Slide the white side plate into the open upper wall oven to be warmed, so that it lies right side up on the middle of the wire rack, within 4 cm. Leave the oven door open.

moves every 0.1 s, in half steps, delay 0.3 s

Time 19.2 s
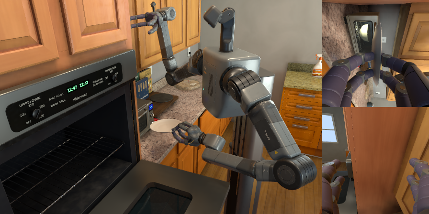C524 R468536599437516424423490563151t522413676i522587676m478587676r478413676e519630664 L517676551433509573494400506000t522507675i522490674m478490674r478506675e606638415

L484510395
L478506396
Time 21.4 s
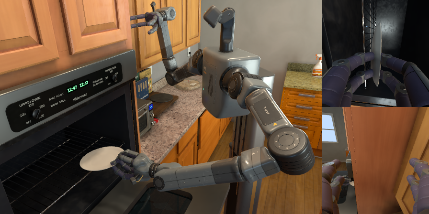C524 R468536599437516424423490563151t522413676i522587676m478587676r478413676e519630664 L442662467411511544490401504000t522507675i522490674m478489674r478506675e587608397

L445528508t500474484m500531484r500462473
L469542509
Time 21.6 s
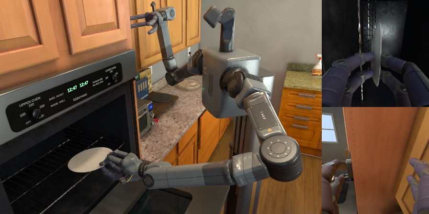C524 R468536599437516424423490563151t522413676i522587676m478587676r478413676e519630664 L431662465409511540490401504000t522507675i522490674m478489674r478506675e581614399

L487540506
L499530504
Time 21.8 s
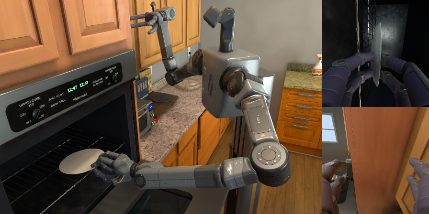C524 R467536599437516424423491563151t522413676i522587676m478587676r478413676e519630664 L423666466408510538490401504000t522507675i522490674m478489674r478506675e576620401

L500516502
hold
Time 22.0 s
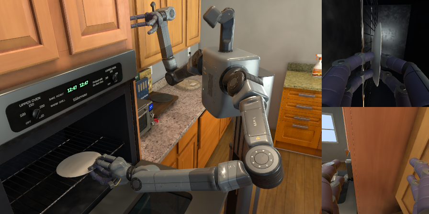C524 R467536599437516424423491563151t522413676i522587676m478587676r478413676e519630664 L422671467408510538490401504000t522507675i522490674m478489674r478506675e574623403

hold
hold
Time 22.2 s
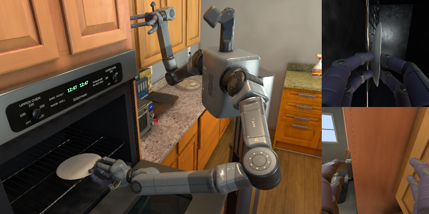C524 R468536599437516424423490563151t522413676i522587676m478587676r478413676e519630664 L422672467408510538491401504000t522507674i522490674m478489674r478506675e574625403

L500502500500500498500t500482490i500524489m500522490r500472483
Lt500494498i500507498m500507498r500491496
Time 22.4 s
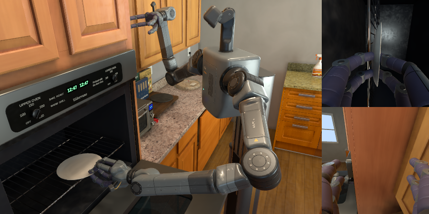C524 R468536599437516424423490563151t522413676i522587676m478587676r478413676e519630664 L422672467408510538490401504000t522507674i522490675m478489674r478506675e574625404

L502502500t500501500i500499500m500499500r500501500
Lt500502500i500498500m500498500r500502500
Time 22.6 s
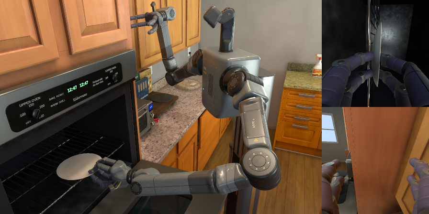C524 R468536599437516424423491563151t522413676i522587676m478587676r478413676e519630664 L422673467408511538489401504000t522507675i522490675m478489674r478506675e573624403

Lt500503499i500498499m500497499r500502499
Lt500505500i500497500m500496500r500504500
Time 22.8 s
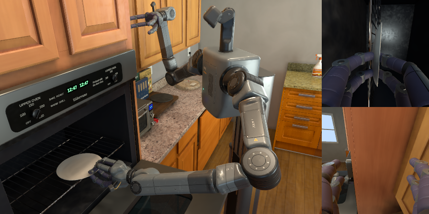C524 R468536599437516424423490563151t522413676i522587676m478587676r478413676e519630664 L422673467408511538489401504000t522508675i522488675m478488674r478507676e573624403

L500498500t500514501i500487500m500485501r500516500
L502496500t500522501i500476499m500474501r500524500
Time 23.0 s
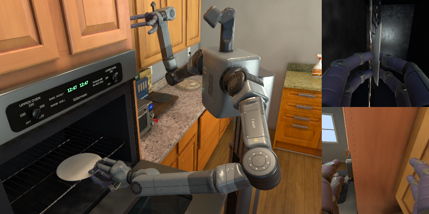C524 R468536599437516424423490563151t522413676i522587676m478587676r478413676e519630664 L422673467408511538490401504004t522509675i522486675m478486674r478509676e573625403

L515494494t500526501i500471500m500472501r500528500
L528492488t500527500i500472500m500473500r500529500
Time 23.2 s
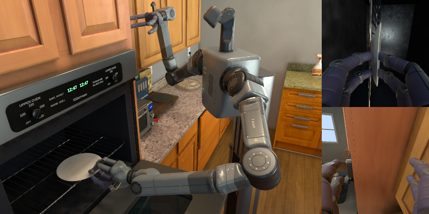C524 R468536599437516424423490563151t522413676i522587676m478587676r478413676e519630664 L422673467408511538490401504021t522519675i522479675m478478675r478517676e573625403

L540490484498500498500t500526500i500475501m500474500r500528500
L544484483497498496500t500523500i500479500m500478500r500524500
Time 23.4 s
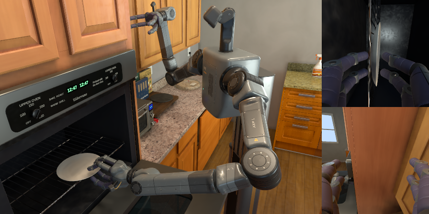C524 R467536599437516424423491563151t522413676i522587676m478587676r478413676e519630664 L424672466408511538489401504057t522536676i522460675m478459676r478535676e575624403

L533464491494496487500i500488500m500488500
L517446504490494475500m500496500r500508500
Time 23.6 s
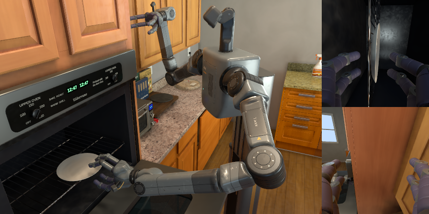C524 R468536599437516424423490563151t522413676i522587676m478587676r478413676e519630664 L429671464408512537488401505089t522554676i522445676m478443676r478552676e578621401

L496440513490494471500
L481448521490494471500i500499500e474472492
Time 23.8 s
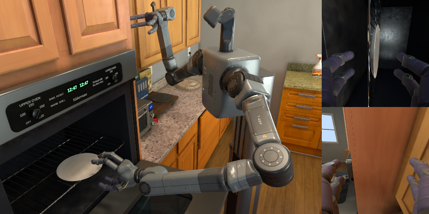C524 R468536599437516424423490563151t522413676i522587676m478587676r478413676e519630664 L432668463408517536484401506105t522562676i522438676m478436676r478561676e582616400

L469464521490494473500
L466482517492494477500
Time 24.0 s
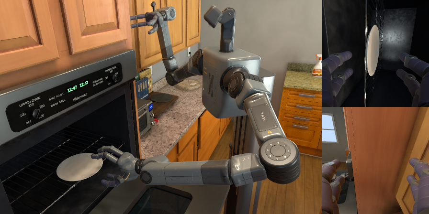C524 R468536599437516424423490563151t522413676i522587676m478587676r478413676e519630664 L431660465410531532471405510107t522564676i522437676m478436676r478563676e583612398

L470494513496498486500
L471496509
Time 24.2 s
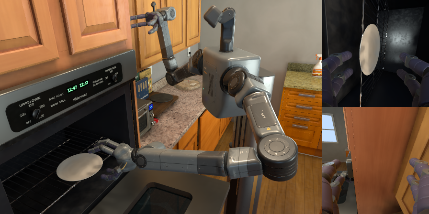C524 R468536599437516424423490563151t522413676i522587676m478587676r478413676e519630664 L429658467413539529463408513108t522564676i522437676m478436676r478564676e578611398

L467500509
L459500512
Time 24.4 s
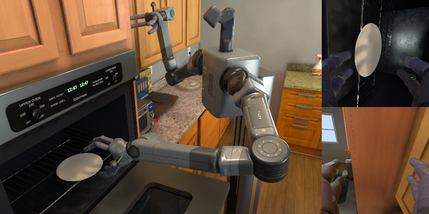C524 R467536599437516424423491563151t522413676i522587676m478587676r478413676e519630664 L424657468415545528457411514108t522564676i522437676m478436676r478564676e574614399

L448500516
L440500517
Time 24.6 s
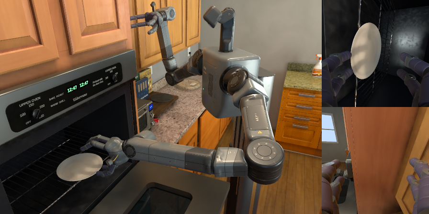C524 R468536599437516424423490563151t522413676i522587676m478587676r478413676e519630664 L421657469415545528458411514108t522564676i522436676m478436676r478564676e571616400

L436500520
L438500518m500501500
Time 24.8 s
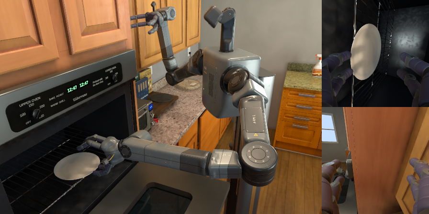C524 R468536599437516424423490563151t522413676i522587676m478587676r478413676e519630664 L416657471415545528458411514108t522564676i522436676m478436676r478564676e566620403

L440500517
L440500519
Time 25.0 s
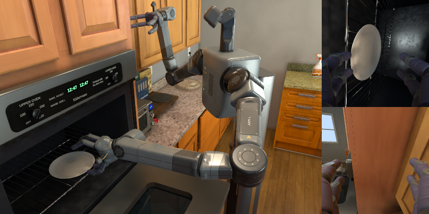C524 R468536599437516424423491563151t522413676i522587676m478587676r478413676e519630664 L409657473415545528458411514108t522564676i522436676m478436676r478564676e560624406

L440500519
L440500517e446508531
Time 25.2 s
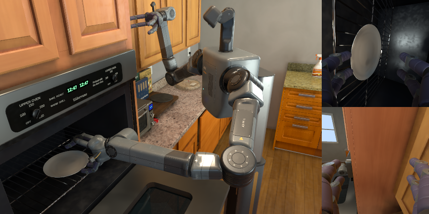C524 R468536599437516424423491563151t522413676i522587676m478587676r478413676e519630664 L402657475415545528458411514108t522564676i522436676m478436676r478564676e554626409

L446500516e452504528
L455500513e462504526
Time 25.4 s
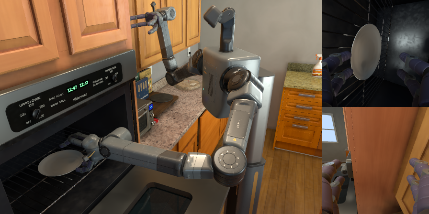C524 R468536599437516424423490563151t522413676i522587676m478587676r478413676e519630664 L395657477415545528458411514108t522564676i522436676m478436676r478564676e547628413

L467500509
L479498505
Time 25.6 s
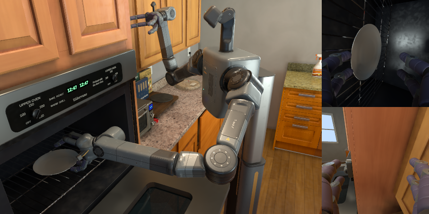C524 R468536599437516424423490563151t522413676i522587676m478587676r478413676e519630664 L389657479415545528457411514108t522564676i522436676m478436676r478564676e542629416

L488498502
hold
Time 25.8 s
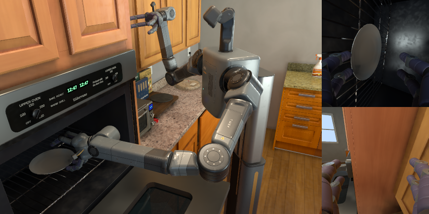C524 R467536599437516424423491563151t522413676i522587676m478587676r478413676e519630664 L385658480415545528457411514108t522564676i522436676m478436676r478564676e538629418

L500500500
hold
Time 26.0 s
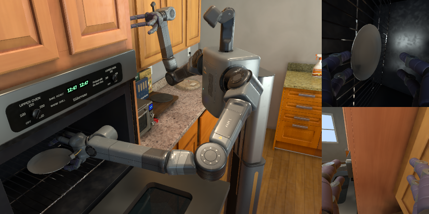C524 R468536599437516424423490563151t522413676i522587676m478587676r478413676e519630664 L384657481415545528458411514108t522564676i522436676m478436676r478564676e537629419

L506500497
L525496492
L546492485500498502500
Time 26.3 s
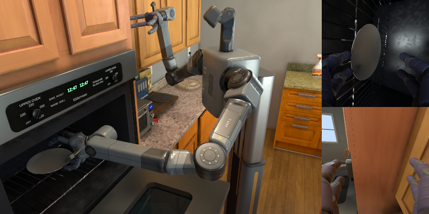C524 R468536599437516424423491563151t522413676i522587676m478587676r478413676e519630664 L384657481415544528458410514108t522564676i522436676m478436676r478564676e537629420

L567486476
L584486467
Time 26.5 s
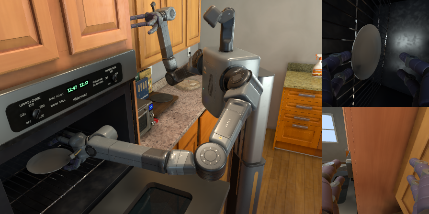C524 R467536599437516424423491563151t522413676i522587676m478587676r478413676e519630664 L387657480415544528458410514108t522564676i522436676m478436676r478564676e539629418

L590486464
L588486464
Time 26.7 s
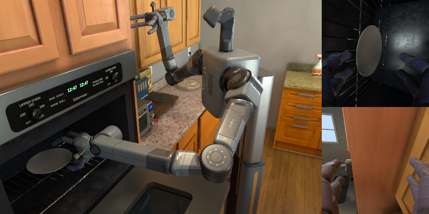C524 R467536599437516424423491563151t522413676i522587676m478587676r478413676e519630664 L393656477414544527459410513108t522564676i522436676m478436676r478564676e546628414

L586488465
L583488463
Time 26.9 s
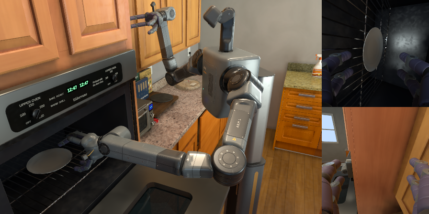C524 R468536599437516424423490563151t522413676i522587676m478587676r478413676e519630664 L405654472414543527459410513108t522564676i522436676m478436676r478564676e555625408

L583486461
L583486461
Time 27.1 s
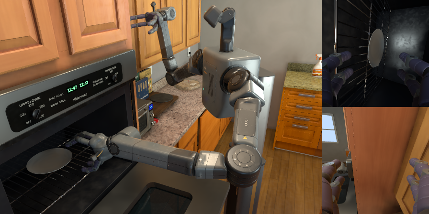C524 R468536599437516424423490563151t522413676i522587676m478587676r478413676e519630664 L415653468414543527459410513108t522564676i522436676m478436676r478564676e564621403

L570490467
L551492476
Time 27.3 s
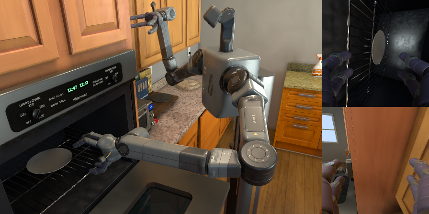C524 R467536599437516424423491563151t522413676i522587676m478587676r478413676e519630664 L424651464414543527459410513108t522564676i522436676m478436676r478564676e573614399

L524496488
L506500497
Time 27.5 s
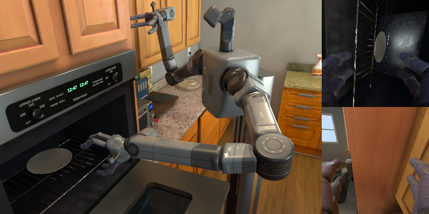C524 R468536599437516424423490563151t522413676i522587676m478587676r478413676e519630664 L431650460414543527459410513108t522564676i522436676m478436676r478564676e580606397

hold
hold
